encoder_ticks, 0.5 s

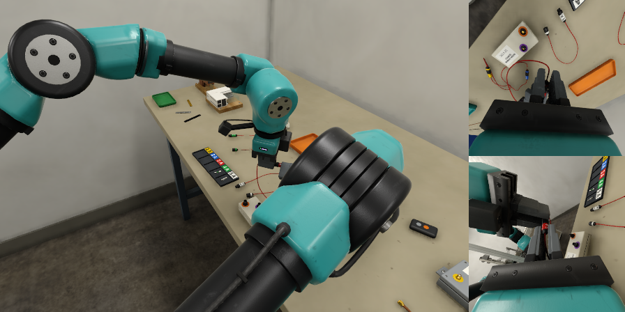R joints 10 61 60 62 99 109, 698 -175 136, -21 98 1, 60 14 -79, 9. L joints -26 61 60 149 -65 142, 696 -128 154, 16 11 -98, 96 21 18, 11. Camera 165 -393 600, 67 45 -59, 54 -84 -4
2167,2744,2730,2750,3173,3289,9,1754,2745,2735,3744,1309,3666,11

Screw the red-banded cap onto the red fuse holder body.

2164,2728,2742,2748,3170,3885,0,1753,2745,2735,3744,1309,3667,0
